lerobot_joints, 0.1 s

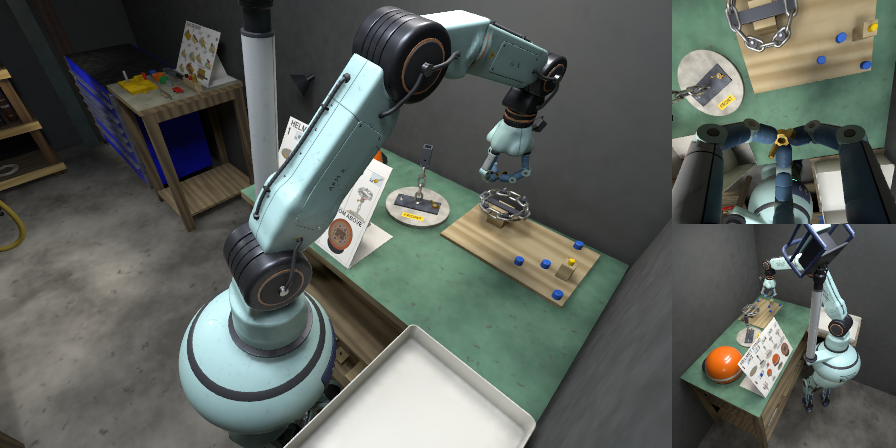R joints -36 28 78 -1 69 121, 456 337 266, 1 5 -100, 9 -99 -5, 11, tips 0 -17 132, 11 6 132, -9 5 132. Torso joints 310. Base. Camera 144 -386 738, -7 75 -66, 100 9 -1
{"j1.pos": -36.1, "j2.pos": 27.6, "j3.pos": 77.7, "j4.pos": -0.9, "j5.pos": 68.5, "j6.pos": 121.1, "grip.pos": 7, "thumb_x.pos": 0.0, "thumb_y.pos": -16.7, "thumb_z.pos": 132.1, "index_x.pos": 11.0, "index_y.pos": 6.4, "index_z.pos": 131.5, "middle_x.pos": -9.1, "middle_y.pos": 4.9, "middle_z.pos": 132.3, "t1.pos": 310.2, "forward.pos": 0.0, "left.pos": 0.0, "turn_left.pos": 0.0}

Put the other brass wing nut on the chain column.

{"j1.pos": -38.3, "j2.pos": 26.5, "j3.pos": 79.8, "j4.pos": -1.6, "j5.pos": 67.7, "j6.pos": 109.2, "grip.pos": 0, "thumb_x.pos": 0.0, "thumb_y.pos": -11.9, "thumb_z.pos": 129.6, "index_x.pos": 5.1, "index_y.pos": 2.8, "index_z.pos": 127.6, "middle_x.pos": -3.3, "middle_y.pos": 1.4, "middle_z.pos": 128.5, "t1.pos": 310.2, "forward.pos": -0.1, "left.pos": 0.0, "turn_left.pos": 0.0}
